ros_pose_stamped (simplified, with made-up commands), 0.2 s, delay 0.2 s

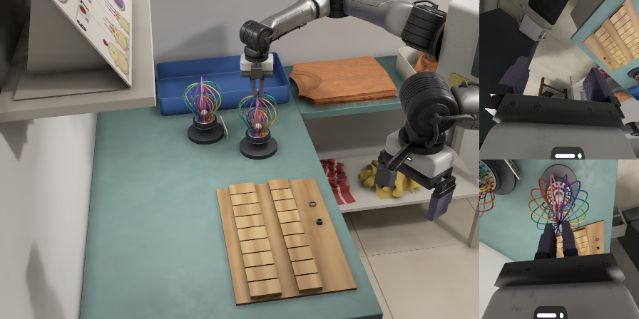R 314 -600 1048, 0 0 -100, -77 64 0, 13. L 620 213 1327, 0 0 -100, 0 -100 0, 94. Base. Camera 1278 666 1976, -46 -65 -60, -80 59 -3
right_pose: {position: {x: 0.3140, y: -0.6004, z: 1.0483}, orientation: {x: 0.424, y: -0.906, z: 0.000, w: 0.002}}
right_gripper: {position: 0.0133}
left_pose: {position: {x: 0.6198, y: 0.2127, z: 1.3274}, orientation: {x: -1.000, y: 0.000, z: 0.000, w: 0.000}}
left_gripper: {position: 0.0940}
base: {forward: 0.0000, left: 0.0000, turn_left: 0.000}

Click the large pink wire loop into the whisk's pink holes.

right_pose: {position: {x: 0.2951, y: -0.5758, z: 1.0975}, orientation: {x: 0.424, y: -0.906, z: 0.001, w: 0.002}}
right_gripper: {position: 0.0533}
left_pose: {position: {x: 0.6198, y: 0.2125, z: 1.3275}, orientation: {x: -1.000, y: 0.000, z: 0.000, w: 0.000}}
